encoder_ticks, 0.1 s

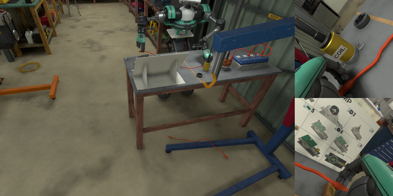R joints 65 80 -39 74 75 -64 1, 549 -613 993, 5 -8 -100, 98 -21 6, 10, tips 16 30 125, 25 55 125, 8 55 126, -10 43 56, -22 42 51. L joints 95 11 -101 73 44 -68 68, 649 -5 837, 12 20 -97, -99 9 -10, 27, tips 14 -26 124, 24 -68 125, 6 -68 125, -10 -40 66, -21 -39 60. Torso joints 208. Base. Camera 1926 -954 1679, -73 21 -66, 26 97 3
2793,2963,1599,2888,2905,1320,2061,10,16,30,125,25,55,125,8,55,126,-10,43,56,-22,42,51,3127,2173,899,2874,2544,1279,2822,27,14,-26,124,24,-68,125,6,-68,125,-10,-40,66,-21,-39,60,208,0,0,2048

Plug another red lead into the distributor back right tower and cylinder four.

2794,2963,1599,2890,2904,1319,2063,0,19,56,116,21,43,120,5,41,119,-10,42,56,-21,42,51,3119,2138,902,2832,2536,1248,2856,20,15,-29,124,24,-64,125,6,-63,125,-10,-40,66,-21,-39,60,208,0,0,2048
